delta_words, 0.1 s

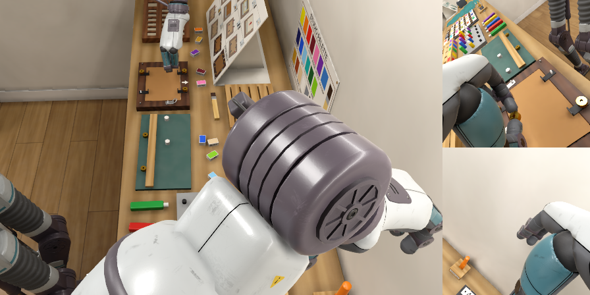R 163 448 232, 0 100 0, 94 0 34, 119, tips 21 -14 152, 30 130 154, 6 130 155. L -125 922 1112, 0 100 -2, 3 2 100, 2, tips 24 -41 133, 27 -73 135, 8 -54 84. Base. Camera 988, 3 76 64, 100 -4 0

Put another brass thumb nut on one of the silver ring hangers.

R right 0 tipaway 0 L left 2 down 10 away 39 ccw 3 close 2t500498499i500502499m500500500 B500500500
